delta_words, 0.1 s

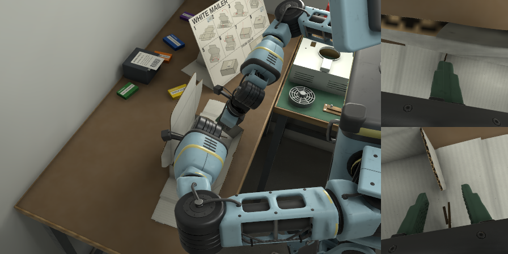R 102 975 833, -43 89 16, 36 1 93, 50. L -31 929 638, -36 92 15, 37 0 93, 0. Base. Camera 1015, 1 76 65, 100 -1 0

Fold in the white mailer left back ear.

R down 18 near 1 tipaway 0 L down 6 near 1 tipaway 0 B500500500
